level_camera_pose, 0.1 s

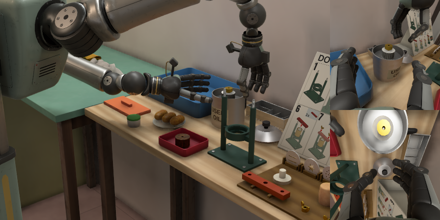R 254 593 1581, 3 100 6, 68 -6 73, 37, tips 0 -28 145, 23 26 147, 0 26 147, -23 26 147. L 122 625 1657, 99 13 -1, -1 1 -100, 126, tips 0 75 145, 23 -74 146, 0 -74 146, -23 -74 146. Base. Camera 1584, -1 38 92, 100 2 0
R564648645503600506568494573037t500500500i500500500m500500500r500500500 L530656664599513499499501400126t500500500i500500500m500500500r500500500 B500500500

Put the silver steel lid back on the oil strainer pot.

R572653638503600506550493586037 L524654666598512487487501401126t500501500
